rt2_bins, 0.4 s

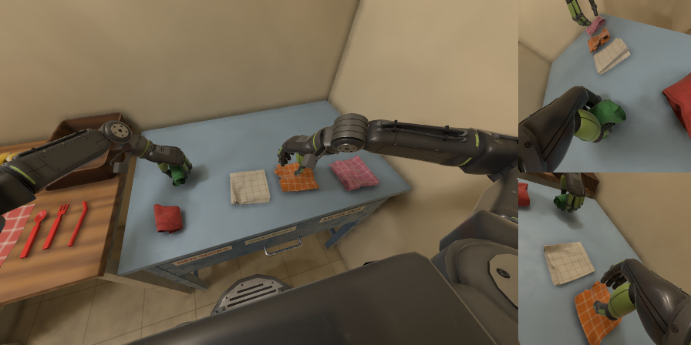R 417 -209 932, 2 2 -100, 88 48 3, 38, tips 15 21 124, 21 73 126, 4 73 126, -12 74 121, -28 76 109. L 537 153 856, -1 1 -100, 0 100 1, 12, tips 15 -34 124, 22 -61 126, 4 -61 125, -13 -57 122, -27 -57 109. Base. Head -15 52. Camera 95 -20 1369, 59 -16 -79, -26 -97 0

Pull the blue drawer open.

0 128 128 128 128 128 128 155 128 128 128 128 128 128 128 128 128 128 128 128 128 128 128 127 127 145 128 128 128 255 128 128 128 128 128 128 128 128 128 128 128 128 128 128 128 128 128 128 128 128
